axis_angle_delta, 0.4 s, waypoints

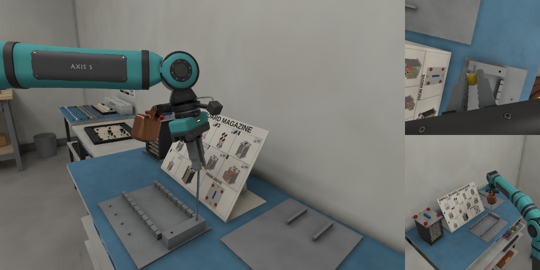R 658 -484 214, 7 -26 -96, -97 -26 0, 14. Base. Camera 268 -824 463, 72 61 -32, 66 -75 4

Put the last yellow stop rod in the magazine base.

position: 0.0 0.0 4.0; gripper: 0.8
base: 0.0 0.0 0.0
